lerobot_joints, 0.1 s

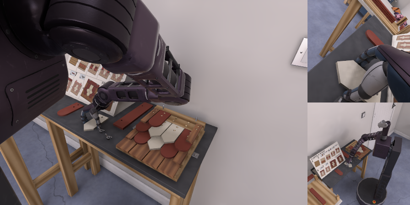R joints 51 26 -92 95 48 -38 6, 397 59 11, 0 0 -100, 32 95 0, 61, tips 13 2 104, 20 76 105, 5 77 105, -8 34 56, -18 33 50. Torso joints 767. Base. Camera -153 -272 475, 86 11 -50, 16 -98 6
{"j1.pos": 50.6, "j2.pos": 25.9, "j3.pos": -92.4, "j4.pos": 95.3, "j5.pos": 48.1, "j6.pos": -38.2, "j7.pos": 6.0, "grip.pos": 76, "thumb_x.pos": 12.5, "thumb_y.pos": 2.3, "thumb_z.pos": 104.5, "index_x.pos": 20.3, "index_y.pos": 76.1, "index_z.pos": 105.3, "middle_x.pos": 5.3, "middle_y.pos": 76.6, "middle_z.pos": 104.5, "ring_x.pos": -8.4, "ring_y.pos": 33.7, "ring_z.pos": 55.7, "little_x.pos": -17.6, "little_y.pos": 32.8, "little_z.pos": 49.9, "t1.pos": 767.3, "forward.pos": 0.0, "left.pos": 0.0, "turn_left.pos": 0.0}

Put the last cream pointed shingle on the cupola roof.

{"j1.pos": 50.5, "j2.pos": 25.8, "j3.pos": -92.5, "j4.pos": 95.2, "j5.pos": 48.2, "j6.pos": -38.2, "j7.pos": 6.0, "grip.pos": 68, "thumb_x.pos": 12.5, "thumb_y.pos": 7.3, "thumb_z.pos": 104.5, "index_x.pos": 20.3, "index_y.pos": 71.1, "index_z.pos": 105.3, "middle_x.pos": 5.3, "middle_y.pos": 71.5, "middle_z.pos": 104.9, "ring_x.pos": -8.5, "ring_y.pos": 33.7, "ring_z.pos": 55.7, "little_x.pos": -18.2, "little_y.pos": 32.9, "little_z.pos": 49.4, "t1.pos": 767.2, "forward.pos": 0.0, "left.pos": 0.0, "turn_left.pos": 0.0}
